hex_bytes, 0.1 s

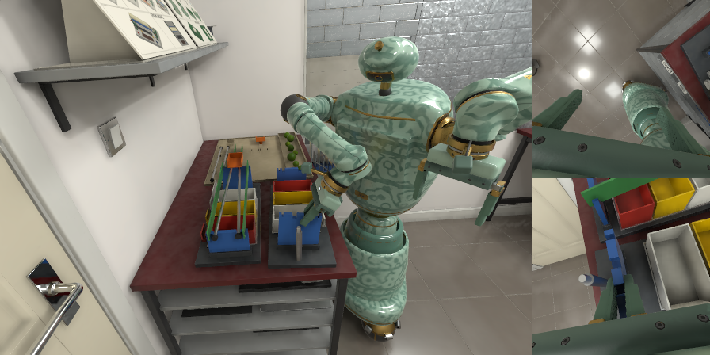R 80 466 559, -55 83 1, 4 1 100, 12. L 365 342 434, -1 100 0, -60 0 80, 110. Base. Camera 592, -3 50 87, 100 6 0

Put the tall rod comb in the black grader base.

80580382880A7DC807FEF800800800800800800000800800800
